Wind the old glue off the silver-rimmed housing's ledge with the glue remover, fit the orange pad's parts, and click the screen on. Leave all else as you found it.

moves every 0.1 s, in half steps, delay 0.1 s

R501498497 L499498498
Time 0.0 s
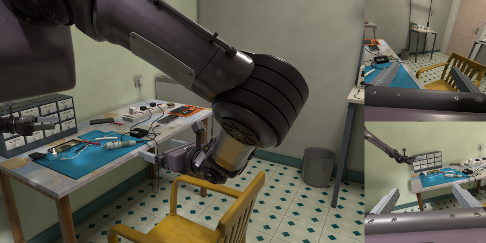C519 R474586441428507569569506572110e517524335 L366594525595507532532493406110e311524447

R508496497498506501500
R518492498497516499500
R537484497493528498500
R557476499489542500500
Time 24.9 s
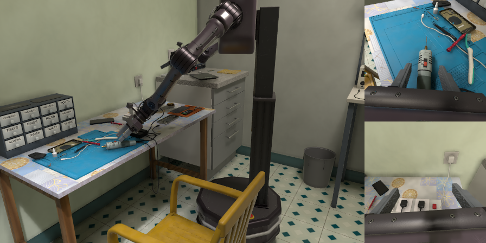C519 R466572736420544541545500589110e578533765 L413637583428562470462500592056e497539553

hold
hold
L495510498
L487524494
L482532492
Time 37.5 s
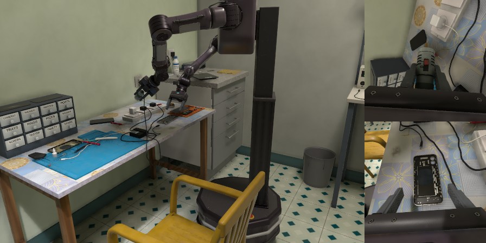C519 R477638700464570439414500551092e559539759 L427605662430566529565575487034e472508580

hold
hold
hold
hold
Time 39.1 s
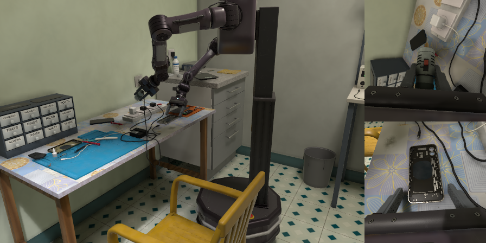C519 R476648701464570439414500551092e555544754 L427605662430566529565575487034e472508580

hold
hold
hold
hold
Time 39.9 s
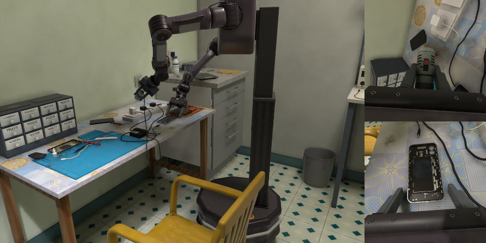C519 R476648701464571439414500551092e555544754 L427605662430566529565575487034e472508580

hold
R501498497500500500492
hold
hold
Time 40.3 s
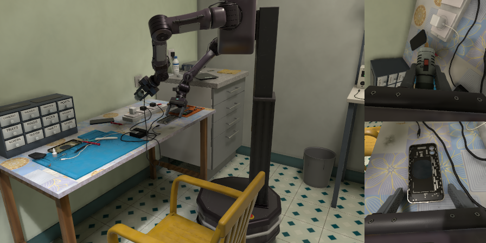C519 R476648701464571439414500551092e555545754 L427605662430566529565575487034e472508580

R502498499
hold
R502498499500500500492
hold
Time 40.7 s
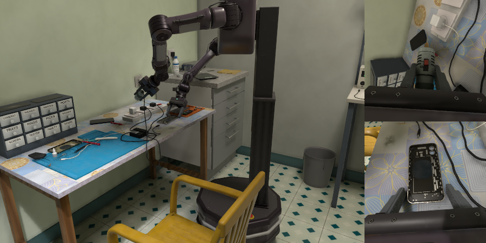C519 R476648701464571439414500551084e555544754 L427605662430566529565575487034e472508580

R502498499500500500492
hold
hold
hold
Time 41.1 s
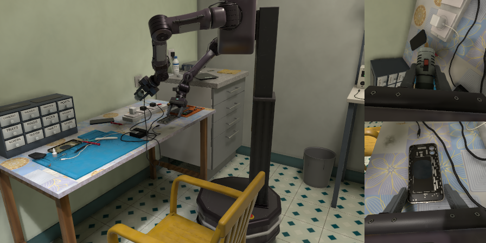C519 R476648701464570439414500551076e555544754 L427605662430566529565575487034e472508580

hold
hold
hold
hold
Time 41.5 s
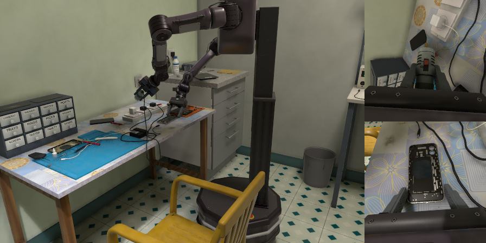C519 R476648701464570439414500551076e555544754 L427605662430566529565575487034e472508580

hold
hold
hold
hold
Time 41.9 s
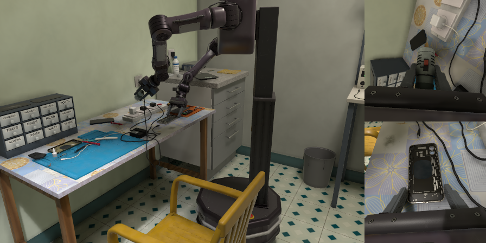C519 R476648701464570439414500551076e555544754 L427605662430566529565575487034e472508580

hold
hold
hold
hold
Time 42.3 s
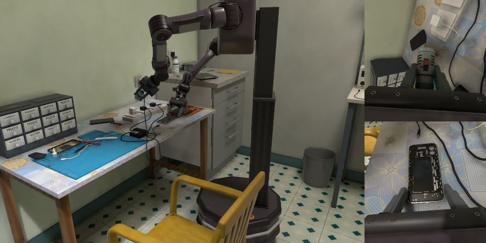C519 R476648701464570439414500551076e555544754 L427605662430566529565575487034e472508580

hold
hold
hold
hold
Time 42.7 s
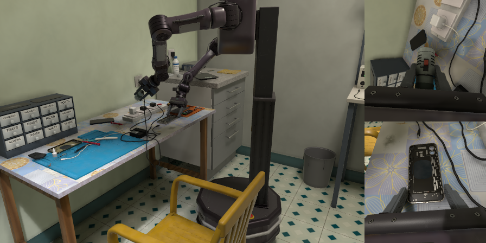C519 R476648701464570439414500551076e555544754 L427605662430566529565575487034e472508580

hold
hold
hold
hold
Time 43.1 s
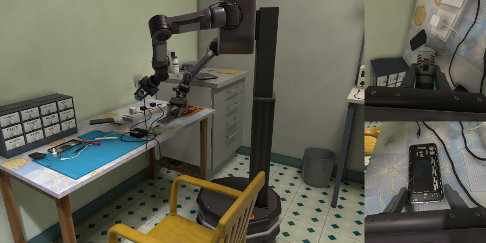C519 R476648701464570439414500551076e555544754 L427605662430566529565575487034e472508580

hold
hold
hold
hold
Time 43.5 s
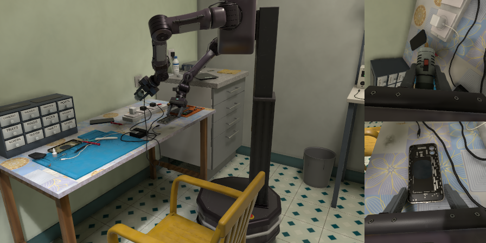C519 R476648701464570439414500551076e555544754 L427605662430566529565575487034e472508580

hold
hold
hold
hold
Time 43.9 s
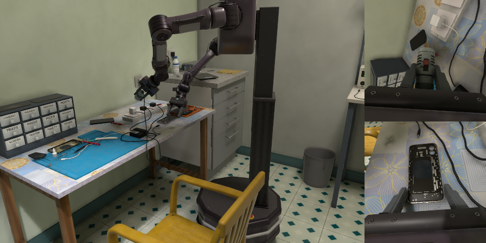C519 R476648701464570439414500551076e555544754 L427605662430566529565575487034e472508580

hold
L517500507495508498500
L535504515486516497500
L559512528474528492500
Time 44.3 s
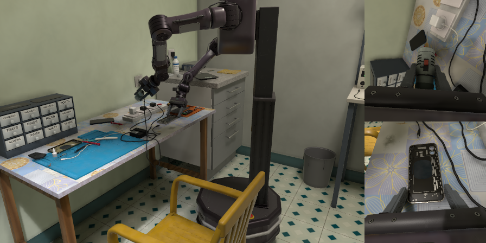C519 R476648701464570439414500551076e555544754 L429605663432567529566574485034e472507581

L580516539466536489500
L595518544461544486500
L602522546457548486500
L601522544454548485500
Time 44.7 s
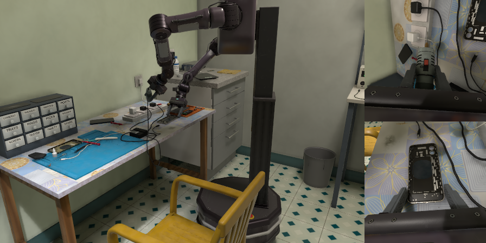C519 R476648701464570439414500551076e555544754 L445609671445578529562561451034e471506590

L596526542456546484500
L568544535470534487500
L537562525485520493500
L511558513495508498500
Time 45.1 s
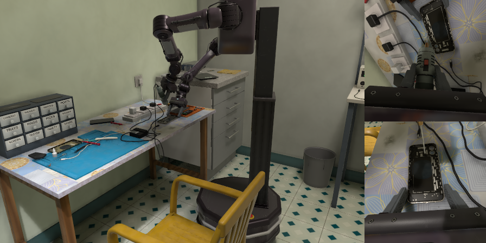C519 R477648701464570439414500551076e555544754 L464616681462591518546535418034e474508609

R501498496 L500540506
L498518501
hold
hold
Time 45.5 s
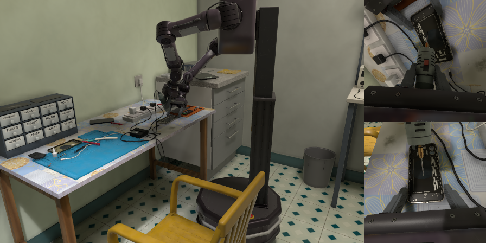C519 R476648701464570439414500551076e555544754 L465626683464592517543533416034e476514614

hold
hold
L501498496
hold
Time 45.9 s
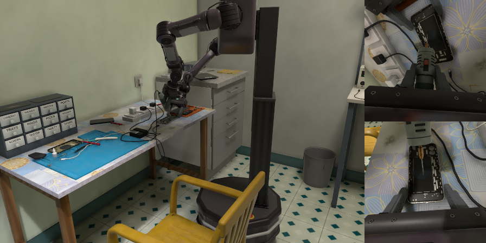C519 R477648701464570439414500551076e555544754 L465626683464592517543533416034e476514614

hold
hold
hold
hold
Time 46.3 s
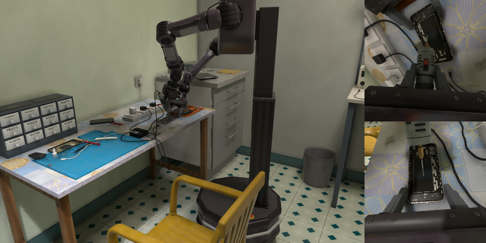C519 R476648701464570439414500551076e555544754 L465626683464592517543533416034e476514613

hold
hold
hold
hold
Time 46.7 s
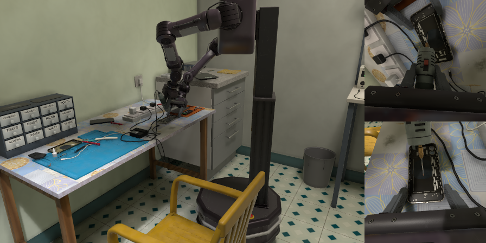C519 R476648701464570439414500551076e555544754 L465626683464592517543533416034e476514613

hold
hold
hold
hold
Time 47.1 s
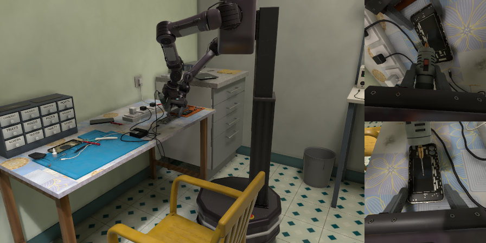C519 R476648701464570439414500551076e555544754 L465626683464592517543533416034e476514613

hold
hold
hold
hold
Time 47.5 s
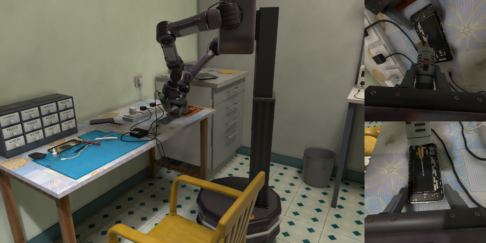C519 R476648701464570439414500551076e555544754 L465626683464592517543533416034e476514613

hold
hold
hold
hold
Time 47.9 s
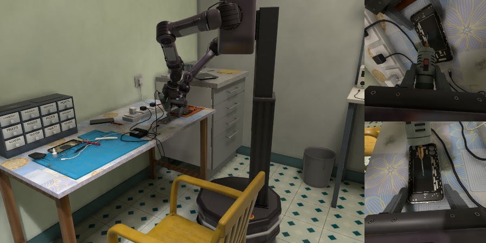C519 R476648701464570439414500551076e555544754 L465626683464592517543533416034e476514613

hold
hold
hold
hold
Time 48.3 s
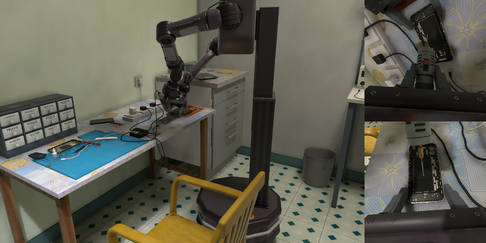C519 R476648701464570439414500551076e555544754 L465626683464592517543533416034e476514613

hold
hold
hold
hold
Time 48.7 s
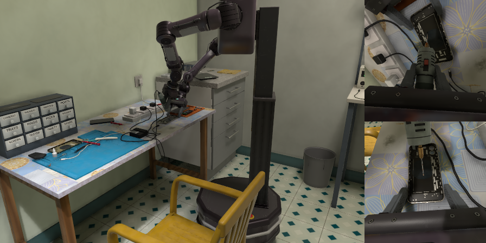C519 R476648701464570439414500551076e555544754 L465626683464592517543533416034e476514613

hold
hold
hold
hold
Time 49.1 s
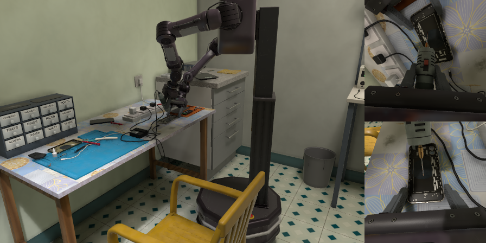C519 R476648701464570439414500551076e555544754 L465626683464592517543533416034e476514613

hold
hold
hold
hold
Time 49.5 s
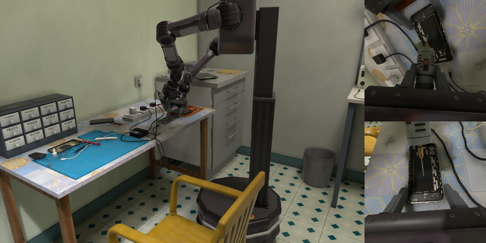C519 R476648701464570439414500551076e555544754 L465626683464592517543533416034e476514613

hold
hold
L522504501505500496500
L543510506509502495500
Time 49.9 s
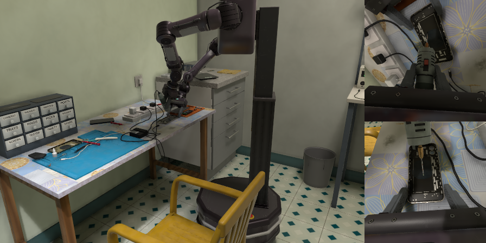C519 R476648701464570439414500551076e555544754 L465626683464592517543533416034e476514613

L552512509509502495500
L548512508509500495500
L533512503
L514512497
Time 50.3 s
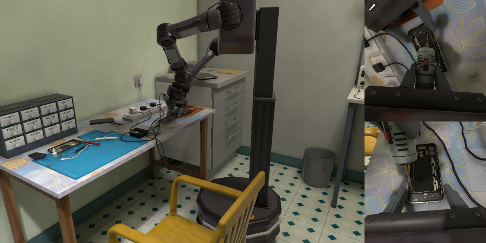C519 R477648701464570439414500551076e555544754 L474629685468592523544536418034e477517613

L505508496
L503504497
L506502500502500499500
L509502501
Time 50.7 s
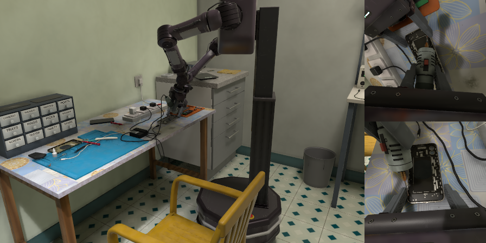C519 R476648701464570439414500551076e555544754 L476631685468592524544537418034e477518613

L510502503501500497500
L506502504
L505502507499502498500
L503502508499502498500
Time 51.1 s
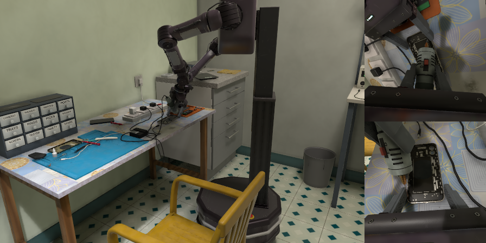C519 R477648701464570439414500551076e555544754 L477632686469591526545538419034e478519613

L501502508501502497500
L498502507
L496500508
L494500506500500500500
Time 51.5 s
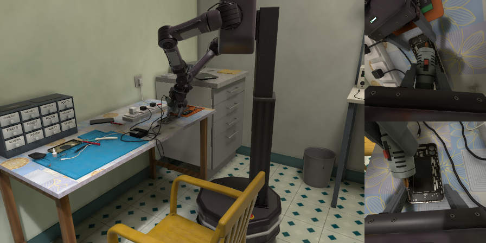C519 R477648701464571439414500550076e555544754 L476632688470591527545539420034e478519613

L494500506
L493500505
L493500505
L493500505
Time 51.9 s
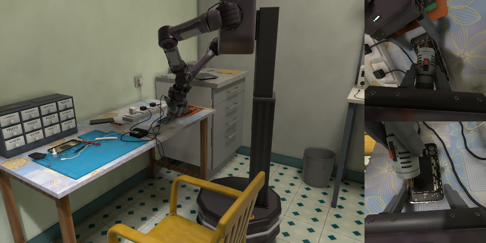C519 R477648701464571439414500551076e555544754 L475632690470592527545539420034e478519614

L493500505
L493500505
L493500505
L493500505
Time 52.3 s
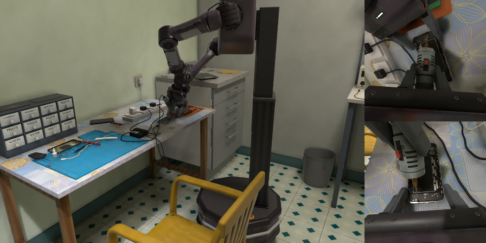C519 R477648701464571439414500551076e555544754 L473632691470592527545539420034e478519615

L495500504
L495500504
L493500505
L493500505
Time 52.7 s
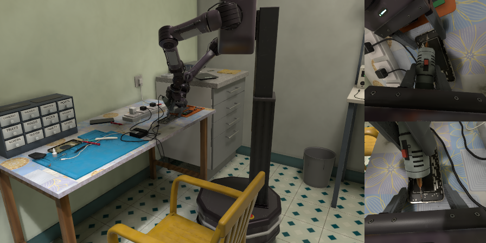C519 R477648701464571439414500551076e555544754 L471632692470592527545539420034e479519616

L493500505
L493500505
L493500505
L495500504
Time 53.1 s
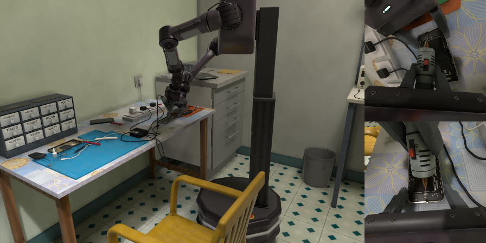C519 R477648701464571439414500551076e555544754 L469632693470591527545539420034e479519616

L495500504
L493500505
L493500505
L493500505
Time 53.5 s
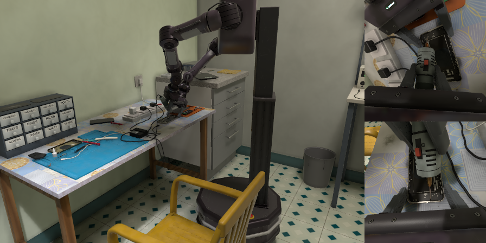C519 R477648701464571439414500551076e555544754 L467632694470592527545539420034e479519617

L495500504
L495500504
L493500505
L493500505
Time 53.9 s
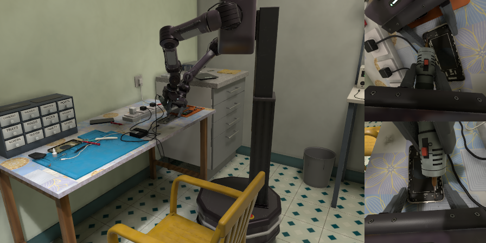C519 R477648701464571439414500551076e555544754 L466632695470592527545539420034e480519618

L493500505
L492500503
L496500501
hold
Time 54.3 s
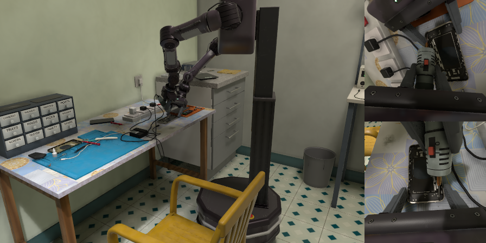C519 R476648701464571439414500551076e555544754 L464632696471592527545538420034e480520619

hold
hold
L496500499498500501500
L491498499
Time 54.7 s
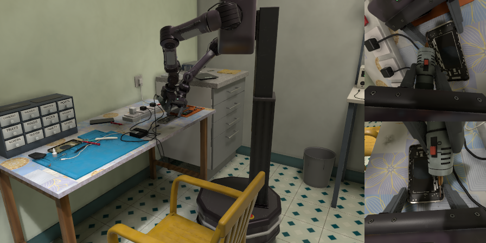C519 R476648701464571439414500551076e555544754 L464632696470592527545539420034e480520619

L490498497499500503500
L490498495497500503500
L491498493497500503500
L492498490
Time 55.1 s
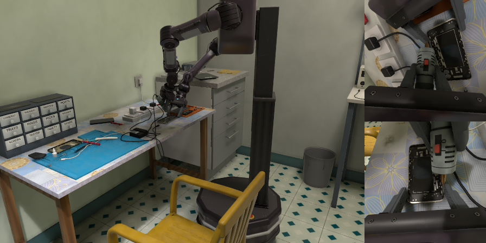C519 R476648701464571439414500551076e555544754 L462632696470592526545537419034e480519619

L494498489497500503500
L495498491
L497498491497498503500
L497498491497498503500
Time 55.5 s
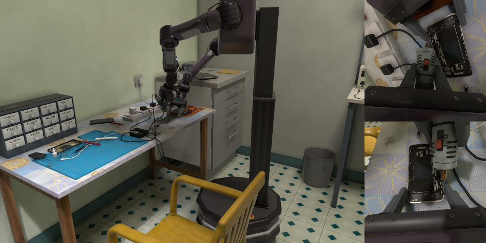C519 R476648701464571439414500551076e555544754 L460631695470592525544537418034e480519619

L495498493497500503500
L495498493497500503500
L495498491
L497498491497498503500
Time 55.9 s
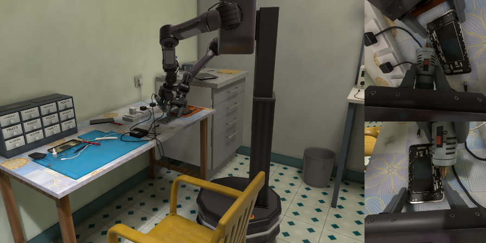C519 R476648701464571439414500551076e555544754 L460631693469592524544536418034e480518619

L497498491
L497498492497500503500
L497498492
L495498491497500503500
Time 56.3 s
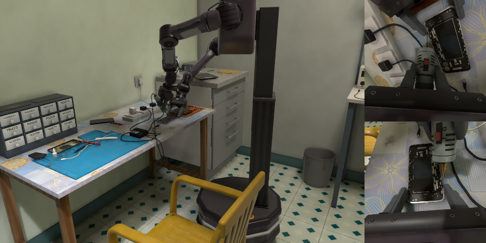C519 R476648701464571439414500551076e555545754 L459631692468592522544535417034e479518619

L497498491
L497498492497498503500
L497498492
L495498493497500503500
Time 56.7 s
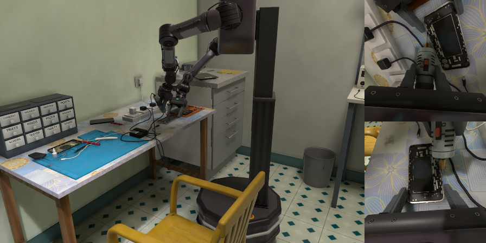C519 R476648701464571439414500551076e555544754 L458631691467592521544534417034e479517618

L495498491
L497498491
L497498492498498505500
L497498492
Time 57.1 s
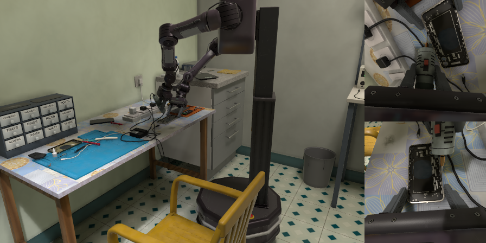C519 R476648701464571439414500551076e555544754 L457630689467592520543533416034e479517618

L495498493497500503500
L495498491
L495498491497500503500
L497498492
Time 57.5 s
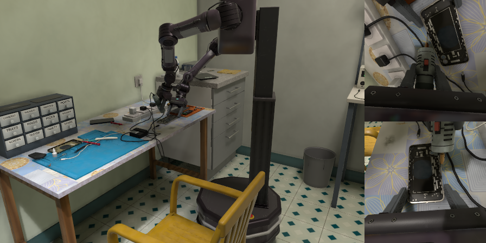C519 R476648701464571439414500551076e555545754 L456630688466592518543533416034e479516618

L497498492497498503500
L497498492
L497498492498500505500
L497498491
